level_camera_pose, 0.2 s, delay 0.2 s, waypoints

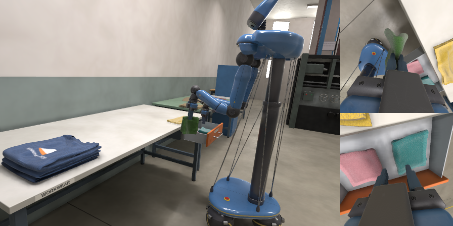R 369 470 1964, 7 98 18, 48 -19 86, 47. L 182 363 1616, -10 99 6, -28 -9 96, 8. Base. Camera 1266, 1 20 98, 100 -7 0
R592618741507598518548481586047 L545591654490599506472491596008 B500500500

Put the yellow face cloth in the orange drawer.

R590608738504599514550486586047 L545590654490599506472491596004
